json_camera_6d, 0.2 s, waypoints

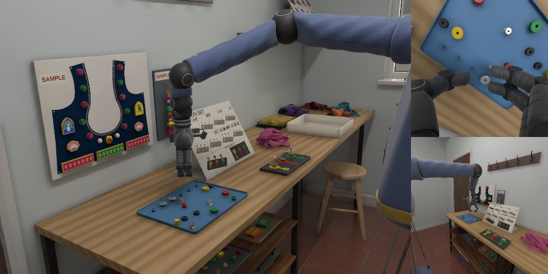R -72 133 1340, 4 96 26, 1 26 -97, 29, tips 0 -26 158, 15 25 160, -15 25 160. Camera 581, -4 -96 -26
{"arm": {"position": [-0.072, 0.133, 1.340], "rotation": [0.999, -0.047, 0.002, 0.015, 0.260, -0.965], "gripper": 0.029, "thumb": [0.000, -0.026, 0.158], "index": [0.015, 0.025, 0.160], "middle": [-0.015, 0.025, 0.160]}}

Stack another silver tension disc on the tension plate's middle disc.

{"arm": {"position": [-0.113, 0.152, 1.313], "rotation": [0.996, -0.055, 0.063, 0.076, 0.260, -0.963], "gripper": 0.029, "thumb": [0.000, -0.026, 0.158], "index": [0.015, 0.025, 0.160], "middle": [-0.015, 0.025, 0.160]}}
